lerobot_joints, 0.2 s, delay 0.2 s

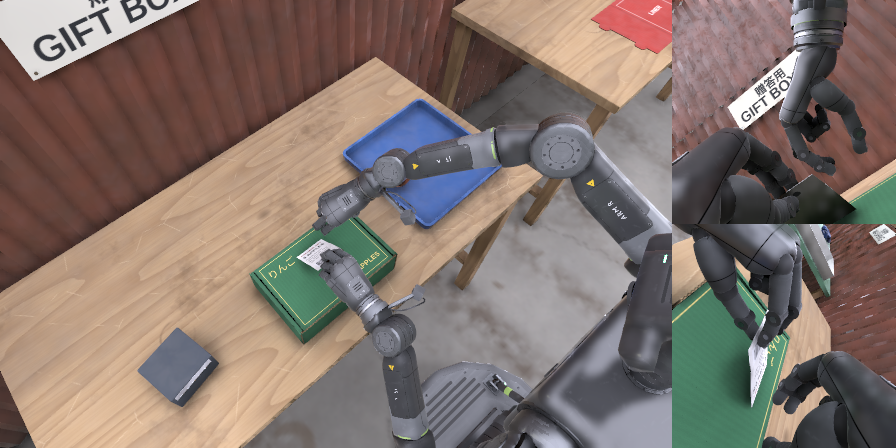R joints 122 -4 -143 65 3 23 98, 612 98 953, 37 3 -93, 8 100 6, 30, tips 15 24 124, 24 70 125, 6 69 125, -10 40 66, -21 39 59. L joints 12 12 -18 124 -29 -40 36, 543 163 953, 85 1 -53, -53 0 -85, 0, tips 15 -41 124, 24 -52 125, 6 -51 125, -10 -43 56, -22 -42 51. Torso joints 248. Camera 177 418 1855, 41 -31 -86, -64 -77 -2
{"right_j1.pos": 122.3, "right_j2.pos": -4.5, "right_j3.pos": -142.9, "right_j4.pos": 65.3, "right_j5.pos": 3.5, "right_j6.pos": 23.2, "right_j7.pos": 98.2, "right_grip.pos": 31, "right_thumb_x.pos": 14.9, "right_thumb_y.pos": 24.4, "right_thumb_z.pos": 124.5, "right_index_x.pos": 23.7, "right_index_y.pos": 69.5, "right_index_z.pos": 125.2, "right_middle_x.pos": 6.3, "right_middle_y.pos": 68.9, "right_middle_z.pos": 125.3, "right_ring_x.pos": -9.8, "right_ring_y.pos": 40.2, "right_ring_z.pos": 66.2, "right_little_x.pos": -21.0, "right_little_y.pos": 39.3, "right_little_z.pos": 59.2, "left_j1.pos": 11.6, "left_j2.pos": 12.4, "left_j3.pos": -18.2, "left_j4.pos": 124.2, "left_j5.pos": -29.1, "left_j6.pos": -40.0, "left_j7.pos": 35.9, "left_grip.pos": 0, "left_thumb_x.pos": 14.9, "left_thumb_y.pos": -40.8, "left_thumb_z.pos": 124.0, "left_index_x.pos": 23.7, "left_index_y.pos": -51.9, "left_index_z.pos": 124.8, "left_middle_x.pos": 6.0, "left_middle_y.pos": -51.5, "left_middle_z.pos": 125.4, "left_ring_x.pos": -9.9, "left_ring_y.pos": -42.9, "left_ring_z.pos": 56.0, "left_little_x.pos": -21.8, "left_little_y.pos": -41.8, "left_little_z.pos": 51.0, "t1.pos": 247.6}

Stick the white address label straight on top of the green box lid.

{"right_j1.pos": 115.1, "right_j2.pos": -10.6, "right_j3.pos": -138.6, "right_j4.pos": 56.5, "right_j5.pos": -9.7, "right_j6.pos": 22.8, "right_j7.pos": 110.1, "right_grip.pos": 31, "right_thumb_x.pos": 14.8, "right_thumb_y.pos": 24.2, "right_thumb_z.pos": 124.5, "right_index_x.pos": 23.7, "right_index_y.pos": 69.6, "right_index_z.pos": 125.2, "right_middle_x.pos": 6.3, "right_middle_y.pos": 69.1, "right_middle_z.pos": 125.4, "right_ring_x.pos": -9.9, "right_ring_y.pos": 40.1, "right_ring_z.pos": 66.9, "right_little_x.pos": -21.4, "right_little_y.pos": 39.3, "right_little_z.pos": 58.9, "left_j1.pos": 5.8, "left_j2.pos": 12.9, "left_j3.pos": -18.7, "left_j4.pos": 123.0, "left_j5.pos": -36.7, "left_j6.pos": -34.7, "left_j7.pos": 42.7, "left_grip.pos": 0, "left_thumb_x.pos": 15.6, "left_thumb_y.pos": -51.6, "left_thumb_z.pos": 120.1, "left_index_x.pos": 22.0, "left_index_y.pos": -46.3, "left_index_z.pos": 122.6, "left_middle_x.pos": 5.4, "left_middle_y.pos": -44.4, "left_middle_z.pos": 121.6, "left_ring_x.pos": -10.0, "left_ring_y.pos": -43.2, "left_ring_z.pos": 55.8, "left_little_x.pos": -21.3, "left_little_y.pos": -41.4, "left_little_z.pos": 51.0, "t1.pos": 247.1}
